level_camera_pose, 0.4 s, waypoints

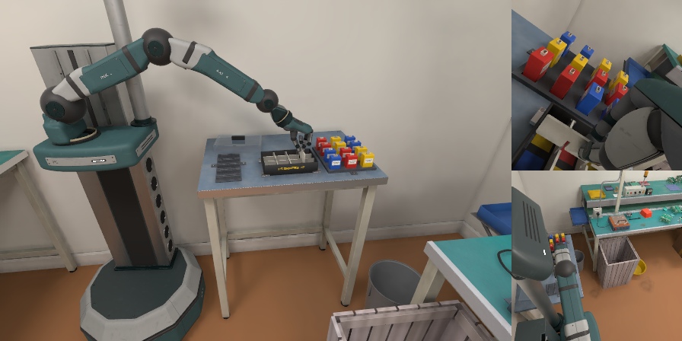R 160 425 907, 8 99 12, 100 -8 -2, 0, tips 16 39 124, 16 52 126, 6 45 64. Base. Camera 497, -2 49 87, 100 3 0
R540606477508599512600492498000t500500500i500500500m500500500 B500500500

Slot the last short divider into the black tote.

R540607477509599511600491499000t500506497i501493498 B500500501
